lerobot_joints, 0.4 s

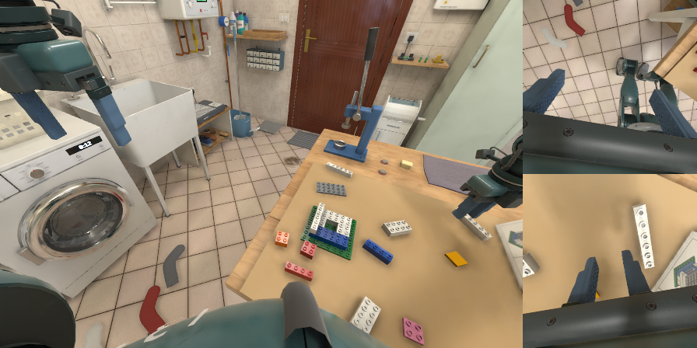R joints 99 62 -113 72 -81 77 -4, 506 -470 76, 1 1 -100, 21 -98 0, 32. L joints -6 121 32 113 128 -97 36, 333 328 336, 0 0 -100, 0 -100 0, 110. Torso joints 373. Base. Camera 112 14 489, 74 12 -66, 16 -99 0
{"right_j1.pos": 99.5, "right_j2.pos": 61.8, "right_j3.pos": -113.3, "right_j4.pos": 71.9, "right_j5.pos": -80.6, "right_j6.pos": 76.9, "right_j7.pos": -4.2, "right_grip.pos": 29, "left_j1.pos": -6.2, "left_j2.pos": 120.7, "left_j3.pos": 31.8, "left_j4.pos": 113.1, "left_j5.pos": 127.8, "left_j6.pos": -97.4, "left_j7.pos": 36.2, "left_grip.pos": 100, "t1.pos": 373.2, "forward.pos": 0.0, "left.pos": 0.0, "turn_left.pos": 0.0}

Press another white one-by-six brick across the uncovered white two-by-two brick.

{"right_j1.pos": 96.5, "right_j2.pos": 60.6, "right_j3.pos": -112.2, "right_j4.pos": 61.6, "right_j5.pos": -79.2, "right_j6.pos": 76.7, "right_j7.pos": -16.9, "right_grip.pos": 29, "left_j1.pos": -6.1, "left_j2.pos": 120.7, "left_j3.pos": 31.7, "left_j4.pos": 113.1, "left_j5.pos": 127.8, "left_j6.pos": -97.4, "left_j7.pos": 36.2, "left_grip.pos": 100, "t1.pos": 373.2, "forward.pos": -0.1, "left.pos": 0.0, "turn_left.pos": 0.0}
